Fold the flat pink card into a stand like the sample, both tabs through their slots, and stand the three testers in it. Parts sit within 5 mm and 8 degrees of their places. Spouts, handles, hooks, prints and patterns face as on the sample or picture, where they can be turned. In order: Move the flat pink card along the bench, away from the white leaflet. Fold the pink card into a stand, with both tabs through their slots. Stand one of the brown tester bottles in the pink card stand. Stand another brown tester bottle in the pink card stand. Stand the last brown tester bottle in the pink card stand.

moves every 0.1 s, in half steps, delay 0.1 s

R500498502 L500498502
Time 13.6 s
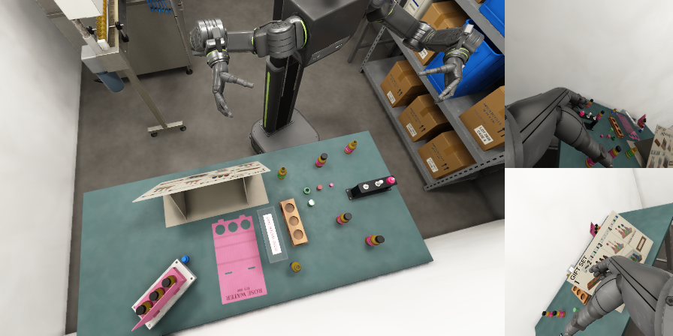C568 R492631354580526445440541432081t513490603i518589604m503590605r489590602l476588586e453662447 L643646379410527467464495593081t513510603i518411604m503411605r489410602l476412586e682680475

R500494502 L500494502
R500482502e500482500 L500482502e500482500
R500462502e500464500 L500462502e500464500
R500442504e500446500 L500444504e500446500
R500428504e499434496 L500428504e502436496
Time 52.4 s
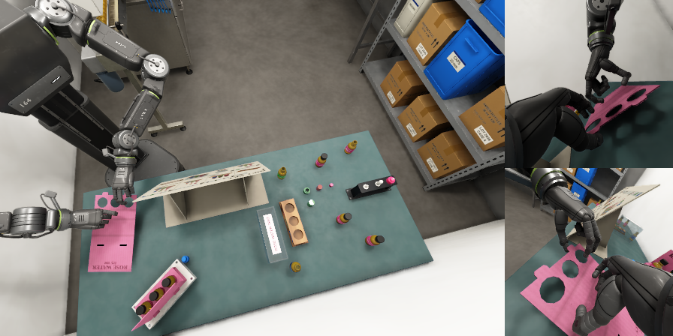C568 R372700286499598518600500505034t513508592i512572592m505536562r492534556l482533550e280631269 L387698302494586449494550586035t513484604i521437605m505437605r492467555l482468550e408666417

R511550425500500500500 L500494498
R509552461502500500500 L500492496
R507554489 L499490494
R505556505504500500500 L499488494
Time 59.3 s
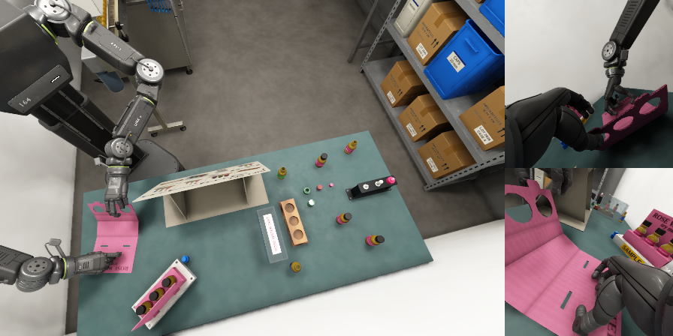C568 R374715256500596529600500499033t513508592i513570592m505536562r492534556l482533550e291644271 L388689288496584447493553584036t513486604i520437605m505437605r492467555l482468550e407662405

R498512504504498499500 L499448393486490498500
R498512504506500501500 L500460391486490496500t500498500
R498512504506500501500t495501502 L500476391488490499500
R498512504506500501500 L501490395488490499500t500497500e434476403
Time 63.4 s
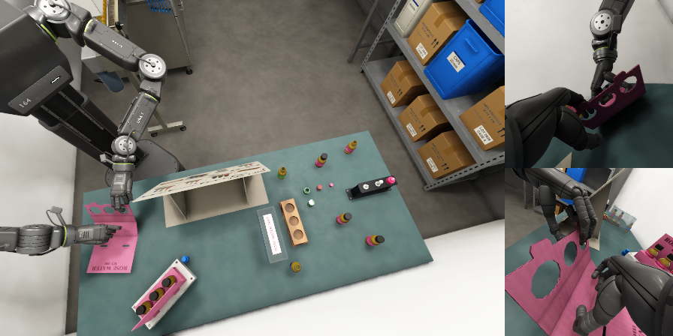C568 R375706276500597524600500499033t513508592i513570592m505536562r492534556l482533550e284634269 L388696295494586449495550586035t512484605i520437605m505437605r492467555l482468550e410659409

R499540524e516512502 L500496498
R498542518e518514502 L500492486
R499540512e520516502 L499488474
R499532506502498500500 L499482460
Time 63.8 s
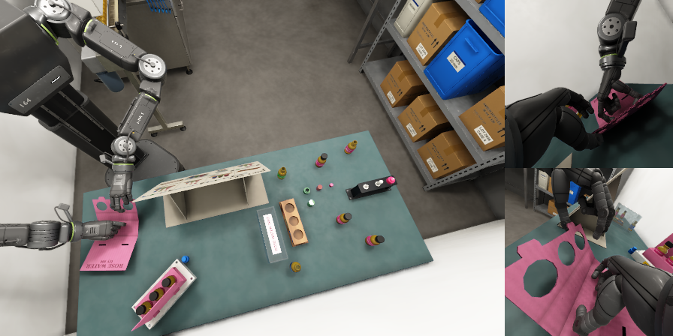C568 R375713280500597524600500499033t513508592i513570592m505536562r492534556l482533550e285636269 L388696294494586449495550586035t512484605i520437605m505437605r492467555l482468550e410659409

R500524504504500500500 L498478449
R500514502506500499500 L499472443
R498510504506500499500 L499474445
L501488478t501498500
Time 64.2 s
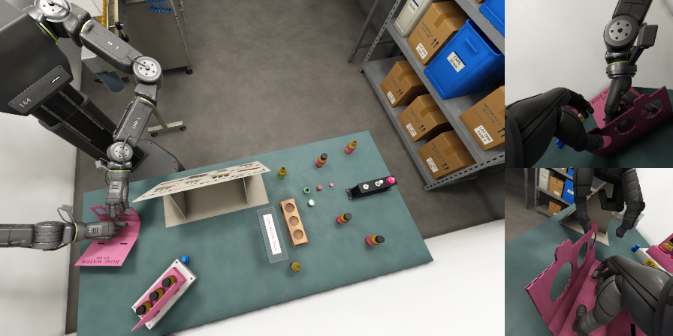C568 R375715281500597526600500499032t513508591i513570592m505536562r492534556l482533550e287637270 L388693287494586449495550586037t512486605i520437605m505437605r492467555l482468550e408656402

R500510504500500500500 L500506516
R500510504496500500500i500500501 L500524548
R499508506494500499500t499499501 L500536563
R499506506494500499500i500501501 L500546563t501498499
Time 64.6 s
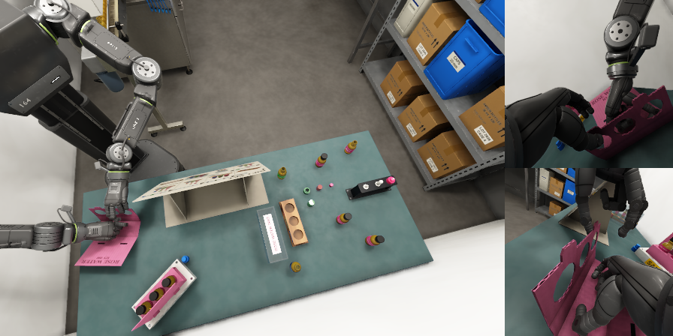C568 R375715280500597526600500500032t514508591i513570592m505536562r492534556l482533550e287638270 L388693287495586449495550586036t512485605i520437605m505437605r492467555l482468550e408656401

R499500506492500499500t499499501 L499550554r500500501
R499484510492500499500 L499540540
R498468516490500499500
R499454526490500499500t499499501 Lt500501500
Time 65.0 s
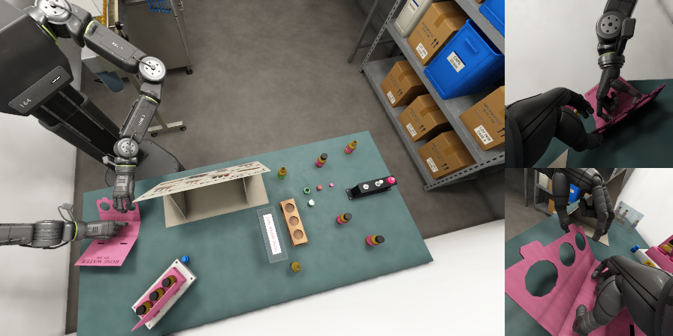C568 R375715281500597523600500499033t513508592i513570593m505536562r492534556l482533550e287636269 L388700295495586449495550586034t513483604i520437605m505437605r492467556l482468550e408662409

R498452532490500499500 Lt500501501
R498464528t500501500
hold
R501490510
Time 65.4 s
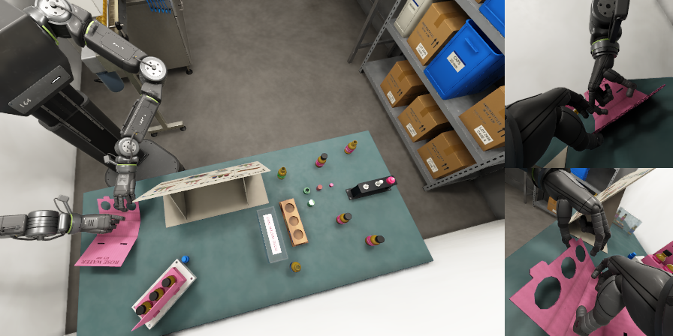C568 R375708284500598517600500499033t512508593i513571593m505536562r492534556l482533550e285633269 L388701297495586449495550586035t513484605i520437605m505437605r492467556l482468550e408663411

hold
hold
hold
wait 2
R499508512506502501500
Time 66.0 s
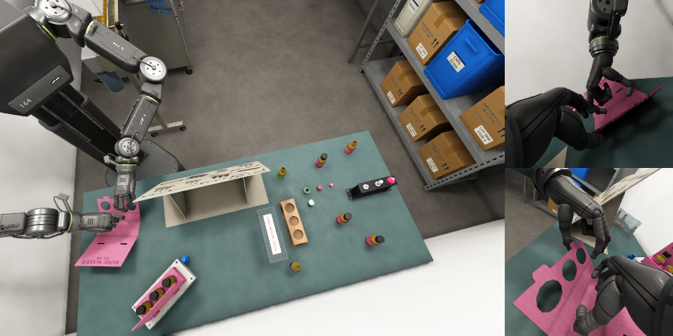C568 R375708285500599517600500499033t512508592i513571593m505536562r492534556l482533550e285632269 L388701296494586449495550586035t513484605i520437605m505437605r492467556l482468550e408663411

R499520520510502501500 L501498504
R499530526510502499500e516512502 L500496502
R499534524 L500496498
R498538518 L500494488
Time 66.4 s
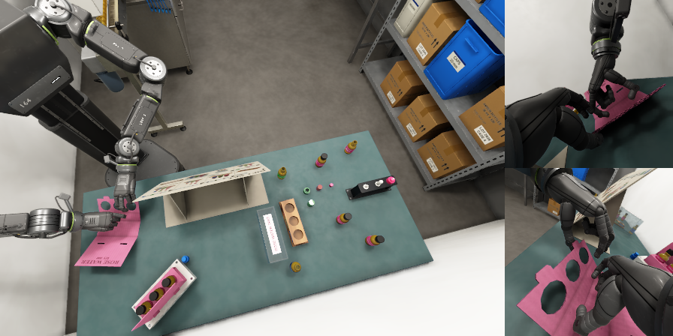C568 R375710287500598521600500499033t512508592i513571593m505536562r492534556l482533550e286633269 L388701296494586449495550586035t513484605i520437605m505437605r492467556l482468550e408663411

R497538510504500500500 L499494480
R495534505508500501500 L498492468
R494526501514500502500t500499500i500499500 L499488460
R494518499518500502500 L500486454t500496499
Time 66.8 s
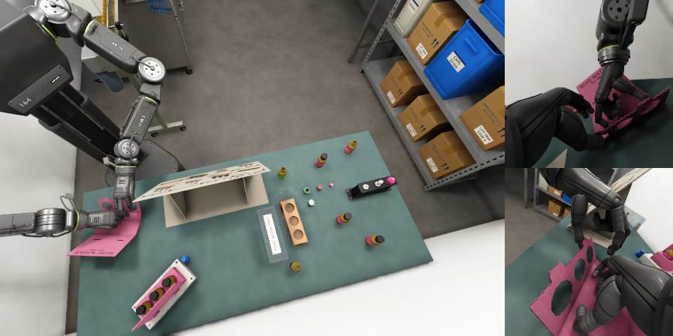C568 R375714289501597523600500498033t513509591i513572593m505536562r492534556l482533550e288635269 L388701294494586449495550586039t512488605i520437605m505437605r492467556l482468550e407662408

R492514499518500500500i499498500 L499484458t500495499
Re498510502 L500490484
R494512501502500498500 L500492518t500494499
R494512501494500499500t498497501 L498494546
